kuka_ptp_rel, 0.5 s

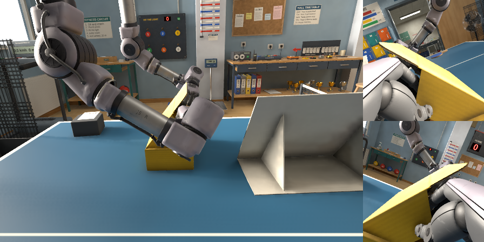R joints -1 10 60 -111 96 72, 262 -112 132, -33 42 -84, -1 89 45, 0, tips 15 43 123, 21 59 124, 5 53 128, -12 43 56, -28 40 51. L joints -9 11 67 -104 88 75, 246 112 133, -26 -46 -85, -13 89 -45, 0, tips 15 -40 123, 21 -55 124, 5 -53 125, -12 -43 56, -28 -40 51. Torso joints 659. Base. Camera 347 -724 401, -11 93 -35, 99 10 -4

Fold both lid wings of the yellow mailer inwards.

R: PTP_REL {A1 0.76, A2 -0.03, A3 -1.72, A4 0.19, A5 0.16, A6 -0.72}
R: SET_thumb({thumb_x 0.3, thumb_y -1.5, thumb_z 0.9})
R: SET_middle({middle_x 0.0, middle_y -0.5, middle_z -1.5})
L: PTP_REL {A1 0.82, A2 -0.06, A3 -1.64, A4 0.12, A5 0.38, A6 -0.38}
L: SET_thumb({thumb_x -0.9, thumb_y 3.9, thumb_z 1.8})
L: SET_index({index_x 0.1, index_y -0.4, index_z -0.4})
L: SET_middle({middle_x 0.0, middle_y -1.3, middle_z 1.2})
